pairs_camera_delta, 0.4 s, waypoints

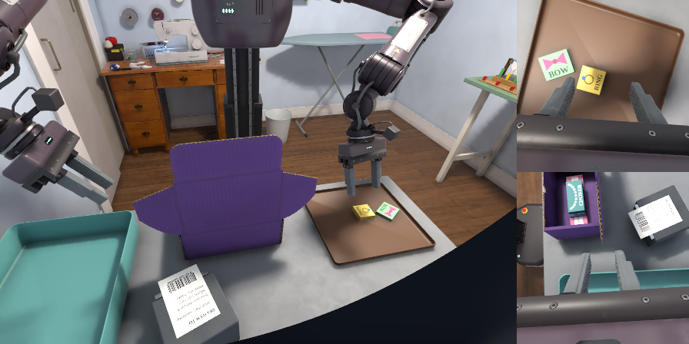R -272 29 470, 55 59 60, 21 59 -78, 30. L 271 39 697, 14 96 25, -92 22 -33, 69. Base. Camera 1371, 1 -80 -60

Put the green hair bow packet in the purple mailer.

R: rotation rx=+0.0 ry=+0.1 rz=-0.1 | L: position x=+81 y=+8 z=+25 rotation rx=+0.3 ry=-18.4 rz=-14.3 | base forward=+0 left=+0 turn_left=+0.0
